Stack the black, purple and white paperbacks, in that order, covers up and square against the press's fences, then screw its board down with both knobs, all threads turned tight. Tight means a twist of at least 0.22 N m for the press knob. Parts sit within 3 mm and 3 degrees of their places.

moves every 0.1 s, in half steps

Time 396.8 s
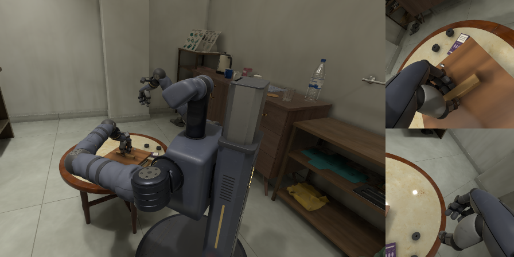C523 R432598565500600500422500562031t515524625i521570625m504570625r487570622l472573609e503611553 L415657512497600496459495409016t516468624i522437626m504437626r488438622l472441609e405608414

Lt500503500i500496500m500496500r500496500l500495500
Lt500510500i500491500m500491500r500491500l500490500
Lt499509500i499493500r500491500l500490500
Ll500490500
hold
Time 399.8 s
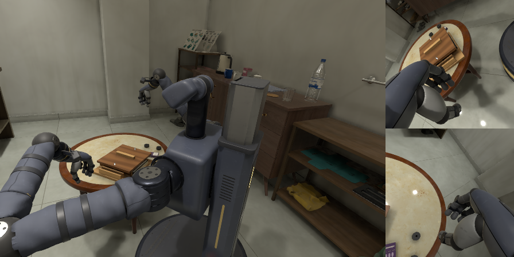C523 R432599565500600500421500562031t515524625i521570625m504570625r487570622l472573609e503611553 L400633424500600500464500407036t515479624i521428626m504428626r488427622l472425609e408601328

R503564508500494500500e558516513
R503586510500492500500e572520513
R503590510500492500500e565528506
R503592510500492500500
R501594510500490502500
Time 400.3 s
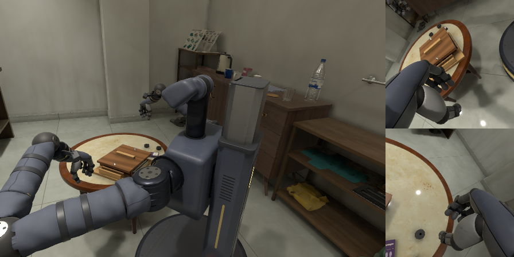C523 R433623568501600500417500555031t515524625i521570625m504570625r487570622l472573609e519617555 L400633424500600500464500407036t515479624i521428626m504428626r488427622l472425609e408601328

R501594510500490502500
R501592510498492500500e537538491
R503592510500492500500e533536490
R501594510500490500500
R503588510500490500500
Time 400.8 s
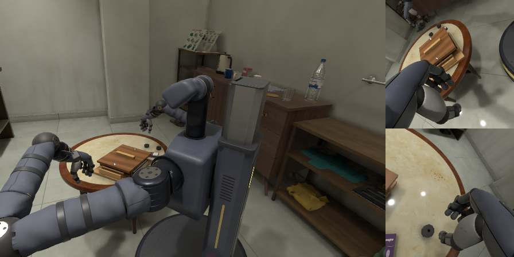C523 R433649570500600500412500547031t515524625i521570625m504570625r487570622l472573609e529627552 L400633424500600500464500407036t515479624i521428626m504428626r488427622l472425609e408601328

R503578508500492500500
R501546504
R500516502
hold
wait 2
Rt500497500i500505501m500502500
